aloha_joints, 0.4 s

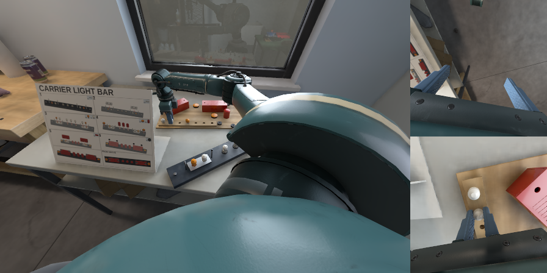R joints 73 49 -76 68 -100 87 -23, 552 -380 37, 0 0 -100, 64 -77 0, 19. L joints 124 42 -108 88 114 -97 44, 482 231 285, 0 0 -100, 0 100 0, 110. Torso joints 346. Base. Head -52 46. Camera 79 -63 475, 43 -55 -72, -78 -62 0
[2.162, 0.736, -1.881, 1.541, 1.997, -1.686, 0.762, 1.00, 1.282, 0.858, -1.324, 1.179, -1.752, 1.517, -0.397, 0.17, 0.346, 0.000, 0.000, 0.000, -0.899, 0.800]

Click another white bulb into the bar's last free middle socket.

[2.162, 0.737, -1.881, 1.542, 1.997, -1.686, 0.762, 1.00, 1.307, 0.869, -1.317, 1.198, -1.745, 1.550, -0.391, 0.10, 0.346, 0.000, 0.000, 0.000, -0.899, 0.800]
